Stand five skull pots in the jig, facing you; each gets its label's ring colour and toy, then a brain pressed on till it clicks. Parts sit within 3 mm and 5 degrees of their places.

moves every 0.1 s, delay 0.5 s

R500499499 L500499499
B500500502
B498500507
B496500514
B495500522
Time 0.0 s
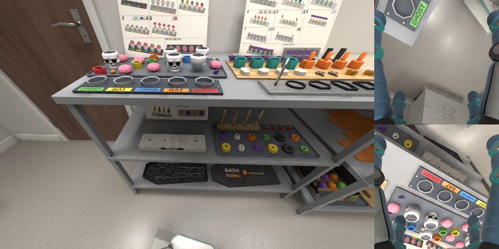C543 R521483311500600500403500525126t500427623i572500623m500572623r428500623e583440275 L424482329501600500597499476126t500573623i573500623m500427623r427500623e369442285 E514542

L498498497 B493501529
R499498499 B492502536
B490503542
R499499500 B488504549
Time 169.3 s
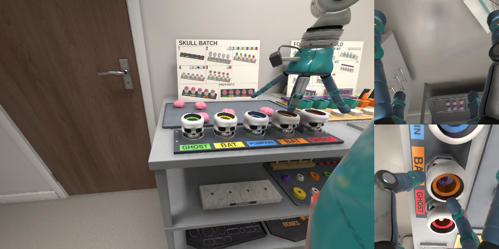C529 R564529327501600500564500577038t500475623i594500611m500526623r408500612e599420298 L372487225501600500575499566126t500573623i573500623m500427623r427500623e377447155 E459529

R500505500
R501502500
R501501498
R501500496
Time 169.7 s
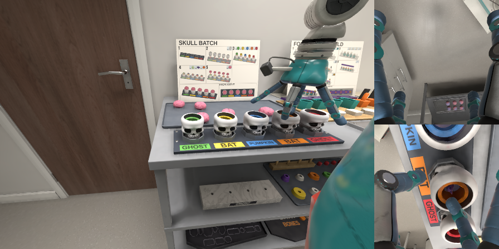C529 R563533326500600500575500566038t500475623i594500611m500526623r408500612e598422302 L372487225501600500575499566126t500573623i573500623m500427623r427500623e377447154 E459529

R501500496
R501500497
R501500498
R501500499
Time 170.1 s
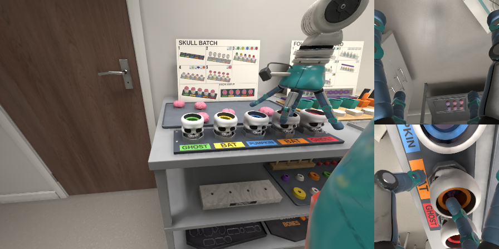C529 R563536326500600500575500566038t500475623i594500611m500526623r408500612e599424304 L372487225501600500575499566126t500573623i573500623m500427623r427500623e377447154 E459529

R500500499
hold
hold
R501500500
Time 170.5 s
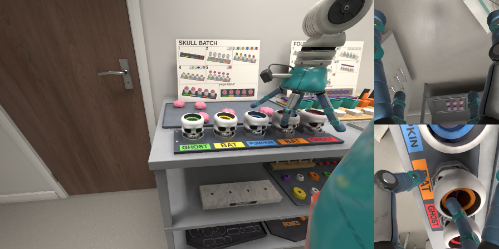C529 R563537325500600500575500566038t500475623i594500611m500526623r408500612e599423304 L372487225501600500575499566126t500573623i573500623m500427623r427500623e377447155 E459529

R501501500
R501502500
R500502500
R500501500
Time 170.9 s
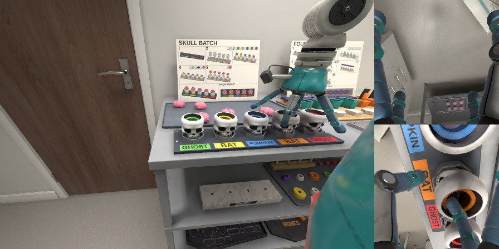C529 R563537325500600500575500566038t500475623i594500611m500526623r408500612e599424305 L372487225501600500575499566126t500573623i573500623m500427623r427500623e377447155 E459529

R500500501
R500500501
hold
hold
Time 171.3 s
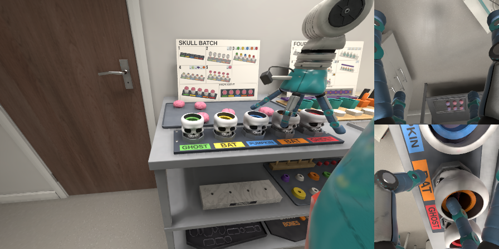C529 R563538325500600500575500566038t500475623i594500611m500526623r408500612e599425306 L372487225501600500575499566126t500573623i573500623m500427623r427500623e377447155 E459529

hold
R500498500
R501497500
R501496500
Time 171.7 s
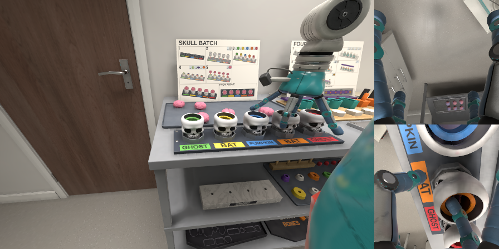C529 R563539325500600500575500566038t500475623i594500611m500526623r408500612e599425306 L372487225501600500575499566126t500573623i573500623m500427623r427500623e377447155 E459529

R500496499
R500496499
hold
hold
R499497502
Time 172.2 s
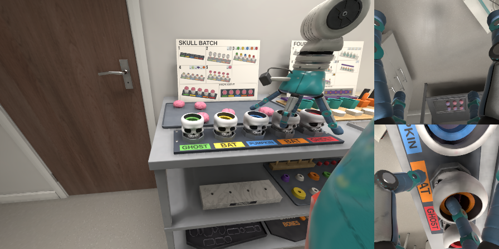C529 R563538325500600500575500566038t500475623i594500611m500526623r408500612e599425306 L372487225501600500575499566126t500573623i573500623m500427623r427500623e377447155 E459529

R498495504
R498496505
R498497505
R497498505
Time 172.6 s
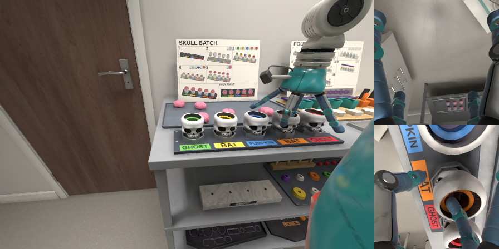C529 R563537325500600500575500566038t500475623i594500611m500526623r408500612e599424305 L372487225501600500575499566126t500573623i573500623m500427623r427500623e377447155 E459529

R497499504
R498500503
R499501503
R499501502
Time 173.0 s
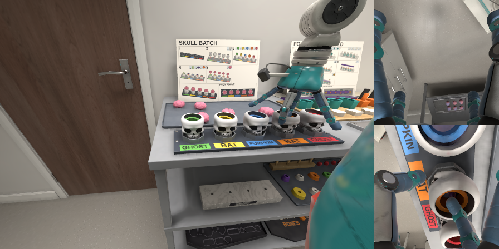C529 R562536327500600500575500566038t500475623i594500611m500526623r408500612e599424305 L372487225501600500575499566126t500573623i573500623m500427623r427500623e377447155 E459529

hold
R500499501
hold
R501498499
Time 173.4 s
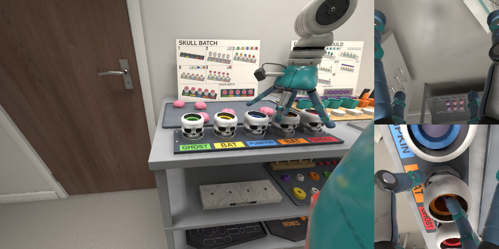C529 R561537329500600500575500566038t500475623i594500611m500526623r408500612e600426307 L372487225501600500575499566126t500573623i573500623m500427623r427500623e377447155 E459529

R501495499
R501490499
R501486499
R503482500
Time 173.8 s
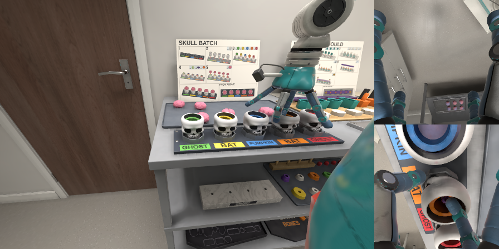C529 R561537329500600500575500566038t500475623i594500611m500526623r408500612e600427307 L372487225501600500575499566126t500573623i573500623m500427623r427500623e377447155 E459529

R506481503
R510484504
R513489505
R512494504
